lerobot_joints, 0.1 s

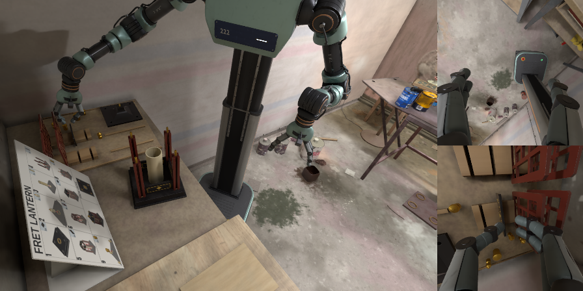R joints -6 53 74 45 -60 31, 421 -632 976, 23 -20 -95, 73 -61 30, 18, tips 0 -18 145, 12 17 147, -12 17 147. L joints -25 26 137 25 -107 110, 269 286 1056, 0 0 -100, 0 -100 0, 126, tips 0 75 145, 12 -74 147, -12 -74 147. Torso joints 945. Base. Camera 1011 212 1669, -72 -20 -67, -36 93 11
{"right_j1.pos": -5.8, "right_j2.pos": 52.8, "right_j3.pos": 74.3, "right_j4.pos": 45.3, "right_j5.pos": -59.6, "right_j6.pos": 30.9, "right_grip.pos": 14, "right_thumb_x.pos": 0.0, "right_thumb_y.pos": -18.1, "right_thumb_z.pos": 145.5, "right_index_x.pos": 11.5, "right_index_y.pos": 16.5, "right_index_z.pos": 147.0, "right_middle_x.pos": -11.5, "right_middle_y.pos": 17.2, "right_middle_z.pos": 147.2, "left_j1.pos": -25.4, "left_j2.pos": 26.3, "left_j3.pos": 136.9, "left_j4.pos": 24.8, "left_j5.pos": -107.5, "left_j6.pos": 109.7, "left_grip.pos": 100, "left_thumb_x.pos": 0.0, "left_thumb_y.pos": 75.1, "left_thumb_z.pos": 145.4, "left_index_x.pos": 11.5, "left_index_y.pos": -74.1, "left_index_z.pos": 146.5, "left_middle_x.pos": -11.5, "left_middle_y.pos": -74.1, "left_middle_z.pos": 146.5, "t1.pos": 944.7, "forward.pos": 0.0, "left.pos": 0.0, "turn_left.pos": 0.0}

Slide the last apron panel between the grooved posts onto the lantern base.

{"right_j1.pos": -4.1, "right_j2.pos": 49.9, "right_j3.pos": 69.1, "right_j4.pos": 45.0, "right_j5.pos": -56.9, "right_j6.pos": 25.2, "right_grip.pos": 14, "right_thumb_x.pos": 0.0, "right_thumb_y.pos": -18.2, "right_thumb_z.pos": 145.4, "right_index_x.pos": 11.5, "right_index_y.pos": 16.6, "right_index_z.pos": 147.0, "right_middle_x.pos": -11.5, "right_middle_y.pos": 17.3, "right_middle_z.pos": 147.2, "left_j1.pos": -25.5, "left_j2.pos": 26.4, "left_j3.pos": 136.9, "left_j4.pos": 24.9, "left_j5.pos": -107.4, "left_j6.pos": 109.8, "left_grip.pos": 100, "left_thumb_x.pos": 0.0, "left_thumb_y.pos": 75.2, "left_thumb_z.pos": 145.4, "left_index_x.pos": 11.5, "left_index_y.pos": -74.1, "left_index_z.pos": 146.5, "left_middle_x.pos": -11.5, "left_middle_y.pos": -74.1, "left_middle_z.pos": 146.5, "t1.pos": 944.7, "forward.pos": -0.1, "left.pos": -0.2, "turn_left.pos": 0.0}
